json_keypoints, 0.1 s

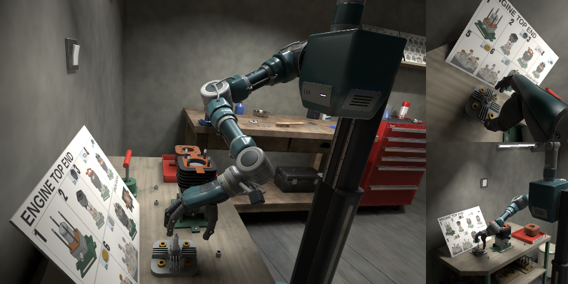R 474 173 882, 18 -2 -98, 98 -11 18, 72, tips 15 3 124, 23 91 126, 6 91 125, -10 40 66, -21 39 60. Base. Camera 574 645 1265, -26 -92 -30, -97 23 12
{"arm": {"points": [452.1, 175.8, 1000.4, 428.5, 178.2, 874.0, 518.9, 168.5, 890.8], "thumb": [15.3, 3.2, 123.9], "index": [23.5, 90.6, 125.5], "middle": [6.2, 90.7, 125.2], "ring": [-9.9, 40.4, 65.8], "little": [-21.3, 39.3, 59.6]}, "base": [0.0, 0.0, 0.000]}

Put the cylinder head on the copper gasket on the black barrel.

{"arm": {"points": [453.0, 174.9, 997.9, 429.3, 177.3, 871.5, 519.8, 167.9, 888.2], "thumb": [15.4, 3.2, 123.9], "index": [23.4, 90.5, 124.8], "middle": [6.2, 91.2, 125.2], "ring": [-10.3, 40.8, 65.8], "little": [-20.6, 39.2, 59.1]}}
